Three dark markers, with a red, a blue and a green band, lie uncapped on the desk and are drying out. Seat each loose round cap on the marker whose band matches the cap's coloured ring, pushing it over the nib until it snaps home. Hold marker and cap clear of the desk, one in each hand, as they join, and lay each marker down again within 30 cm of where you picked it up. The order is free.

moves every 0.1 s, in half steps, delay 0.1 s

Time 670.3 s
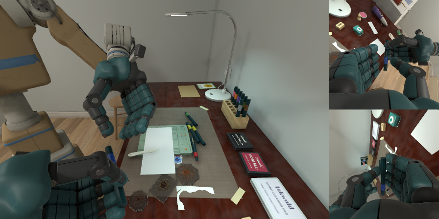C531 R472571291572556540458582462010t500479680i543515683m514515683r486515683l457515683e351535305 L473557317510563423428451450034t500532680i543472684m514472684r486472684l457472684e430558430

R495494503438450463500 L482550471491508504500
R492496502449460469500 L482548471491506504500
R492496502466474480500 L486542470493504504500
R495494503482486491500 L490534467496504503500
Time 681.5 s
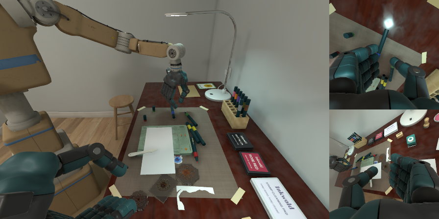C531 R473572291572557541501558418036t500467680i543529684m514529684r486529684l457529684e352532305 L516600437502600500585498553032t500531680i543473683m514473683r486473683l457473683e440527476

L525480493497438496500
L523482491497436496500
L519486492498438498500
L518488490496438499500
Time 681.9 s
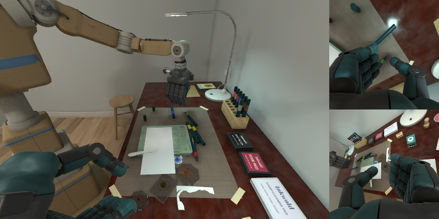C531 R473572291572557541501558418036t500467680i543529684m514529684r486529684l457529684e352533305 L522598436504600499555499583032t500530680i543473683m514473683r486473683l457473683e443527473

L518490488496438499500
L516492489496436499500
L514494489496436499500
L512496489496438499500
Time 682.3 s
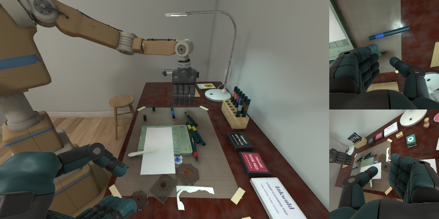C531 R473572291572557541501558418036t500467680i543529684m514529684r486529684l457529684e352533305 L526597433504600498509502600032t500530680i543473683m514473683r486473683l457473683e446527467

L510498490498438498500
L510500488496436501500
L510500488496438501500
L509500486496438501500
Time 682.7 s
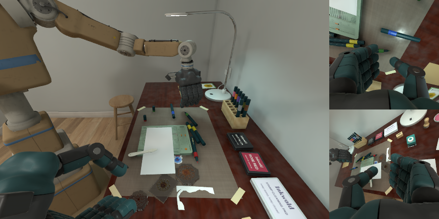C531 R473572291572557541501558418036t500467680i543529684m514529684r486529684l457529684e352533305 L530598431504600497462504592032t500530680i543473683m514473683r486473683l457473683e447528462

L506504487496438501500
L504504489498438500500
L504504487498436502500
L504506487498436502500
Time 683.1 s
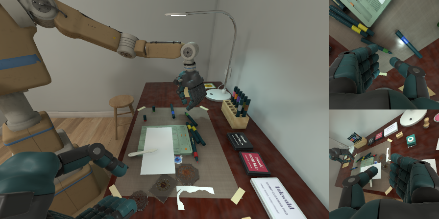C531 R473572291572557541501558418036t500467680i543529684m514529684r486529684l457529684e352533305 L532599428504600498423505564032t500530680i543473683m514473683r486473683l457473683e449529457

L502506487498438502500
L500506490498438502500
L498506488500438502500
L496506489500438502500
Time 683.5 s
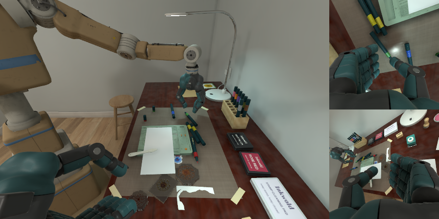C531 R473572291572557541501558418036t500467680i543529684m514529684r486529684l457529684e352533305 L533602425502600498402502520032t500530680i543473683m514473683r486473683l457473683e451529450

L496504489500442502500
L495504493502450502500
L495500493502462502500
L495498497500474500500
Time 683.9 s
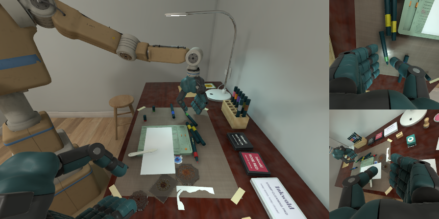C531 R473572291572557541501558418036t500467680i543529684m514529684r486529684l457529684e352533305 L533605423500600500402500479032t500530680i543473683m514473683r486473683l457473683e452529445

L494496499500486500500
hold
hold
hold
hold
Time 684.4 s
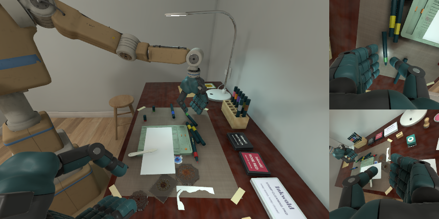C531 R473572291572557541501558418036t500467680i543529684m514529684r486529684l457529684e352533305 L533605422499600500405500470032t500530680i543473683m514473683r486473683l457473683e453529443

hold
L492492502
hold
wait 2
L491502498500498498500
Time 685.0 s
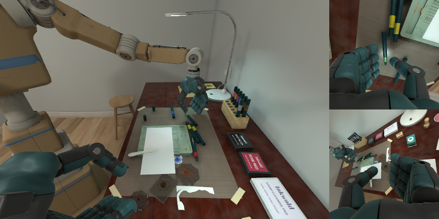C531 R473572291572557541501558418036t500467680i543529684m514529684r486529684l457529684e352533305 L533605422499600500405500470032t500530680i543473683m514473683r486473683l457473683e453529444

L491514496500496498500t500496499i500502499m500502499r500502499l500502499
L489526496500494498500t500499500i500502500m500502500r500502500l500502500
L489532494500494500500t500497499
L491532496500496500500t500491497i500504499m500504499r500504499l500504499
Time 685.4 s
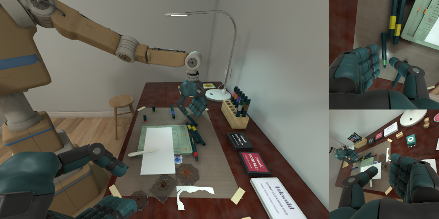C531 R473572291572557541501558418036t500467680i543529684m514529684r486529684l457529684e352533305 L532610422500600500406500467029t500529680i543474683m514474683r486474683l457474683e452530443

L493526497t500499500i500500501m500500501r500500501l500500501
L492518502t500495499i500502500m500502500r500502500l500502500
L492506502t500503502i500499501m500499501r500499501l500499501
L492498502i500499500m500499500r500499500l500499500
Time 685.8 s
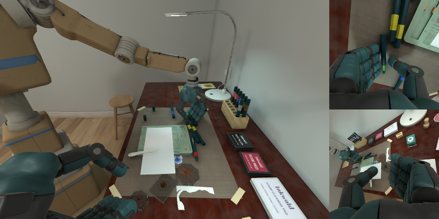C531 R473572291572557541501558418036t500467680i543529684m514529684r486529684l457529684e352533305 L532616421500600500406500466023t500525679i543476683m514476683r486476683l457476683e452531438

hold
Li500498500
Lt500503501i500499500
L490500502t500500501i500503500m500503500r500503500l500503500
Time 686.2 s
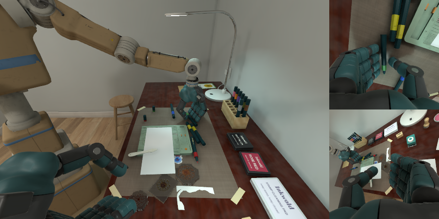C531 R473572291572557541501558418036t500467680i543529684m514529684r486529684l457529684e352533305 L532616421500600500406500466026t500526680i543475683m514475683r486475683l457475683e452531438

L490504502t500497501i500505500m500505500r500505500l500505500
L490508500
L490512502t500496501i500505500m500505500r500505500l500505500
L492516502t500496500i500505500m500505500r500505500l500505500
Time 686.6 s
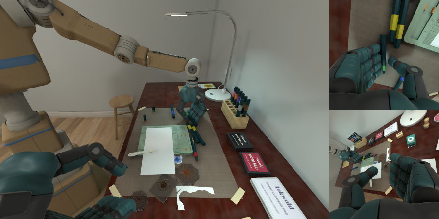C531 R473572291572556541501558418036t500467680i543529684m514529684r486529684l457529684e352532305 L532616421499600500406499466020t500525680i543479683m514479683r486479683l457479683e452530437

Li500505500m500505500r500505500l500505500
Lt500496500i500505500m500505500r500505500l500505500
Li500505500m500505500r500505500l500505500
Lt500501500i500504500m500504500r500504500l500504500
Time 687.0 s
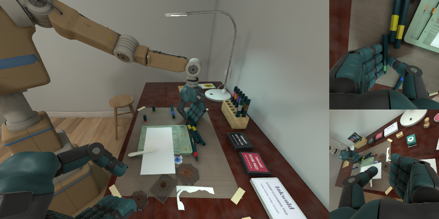C531 R473572291572556541501558418036t500467680i543529684m514529684r486529684l457529684e353532305 L532616421499600500406499466012t500523680i543486683m514486683r486486683l457486683e453529435

Li500505500m500499500r500499500l500505500
Li500501500l500505500
Lt500501501i500499500m500498500l500505500
Lt500501501
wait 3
L488514502l500501500
L488510502t500494498i500503499m500503499r500503499l500503499
L488506502t500485495i500506498m500506498r500506498l500506498
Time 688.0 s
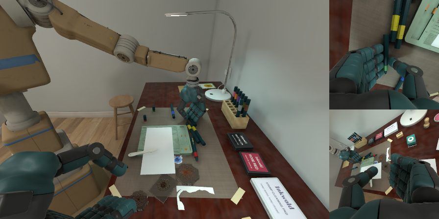C531 R473572291572556541501558418036t500467680i543529684m514529684r486529684l457529684e353532305 L533616421500600500406500466012t500525680i543487683m514487683r486487683l457487683e453529435

L488502502t500479491i500509496m500509496r500509496l500509496
L486498501t500480492
Li500509497m500509497r500509497l500509497
L488496502
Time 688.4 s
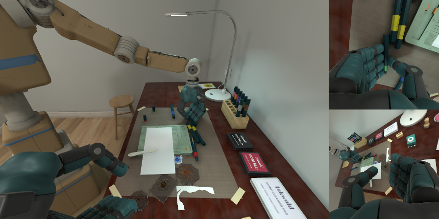C531 R473572291572557541501558418036t500467680i543529684m514529684r486529684l457529684e353532305 L533616421500600500406500466008t500522679i543488683m514488683r486488683l457488683e452531438

L488494502
hold
L490492502t500483494i500507497m500507497r500507497l500507497
L492486502t500487495i500506497m500506497r500506497l500506497
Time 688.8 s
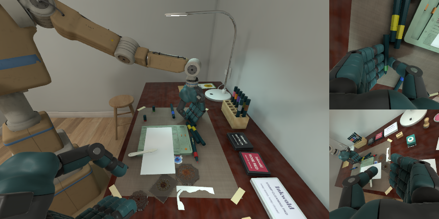C531 R473572291572557541501558418036t500467680i543529684m514529684r486529684l457529684e352533305 L532616421500600500406500466008t500522679i543489683m514489683r486489683l457489683e452532438

L492476502
L494466501
L495460503
L492460502
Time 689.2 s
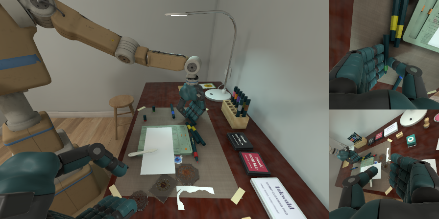C531 R473572291572557541501558418036t500467680i543529684m514529684r486529684l457529684e352533305 L532612421500600500406500466006t500521678i543489683m514489683r486489683l457489683e452531442

L492472502
L494484501
L494492501
hold
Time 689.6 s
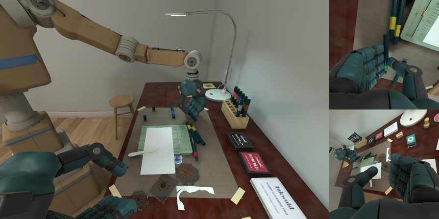C531 R473572291572557541501558418036t500467680i543529684m514529684r486529684l457529684e352533305 L532608421500600500406500466006t500521678i543489682m514489682r486489683l457489682e451531444

hold
hold
L492486489498498498500
L491476473494496499500
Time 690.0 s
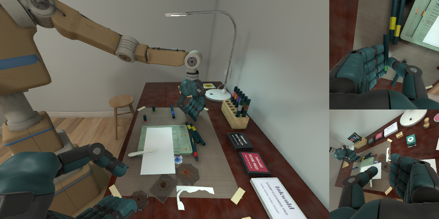C531 R473572291572557541501558418036t500467680i543529684m514529684r486529684l457529684e352533305 L532607421500600500406500466006t500521678i543489682m514489683r486489683l457489682e452531444

L486464450491496498500
L484454430487494498500
L476450411483494497500
L473448395481494496500
